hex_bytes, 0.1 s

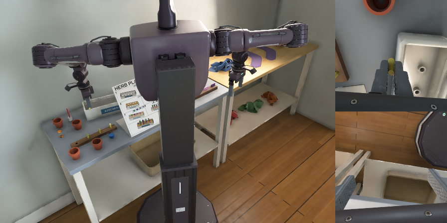R 352 787 1258, 0 100 0, -62 0 -79, 110. L -502 863 1264, 0 100 0, -40 0 92, 9. Base. Camera 985, -2 59 81, 100 4 0

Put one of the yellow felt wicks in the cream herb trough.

800800800800800800000754908855800800800F0B800800800
